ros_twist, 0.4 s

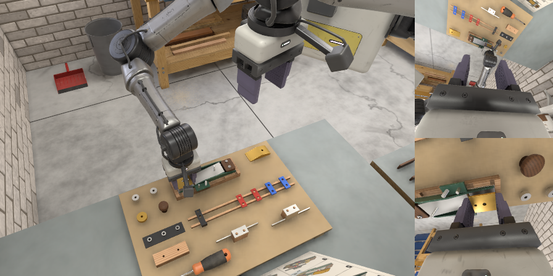R 443 -184 73, 0 0 -100, 82 -57 0, 44. L 439 -1 502, 0 0 -100, 93 -36 0, 52. Base. Camera 807 115 808, -56 -33 -76, -52 86 0

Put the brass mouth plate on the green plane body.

right_twist: {linear: {x: -0.002, y: 0.000, z: -0.030}, angular: {x: 0.00, y: 0.00, z: 0.00}}
right_gripper: {position: 0.040}
left_twist: {linear: {x: 0.000, y: 0.000, z: 0.000}, angular: {x: 0.00, y: 0.00, z: 0.00}}
left_gripper: {position: 0.052}
cmd_vel: {linear: {x: 0.000, y: 0.000}, angular: {z: 0.000}}
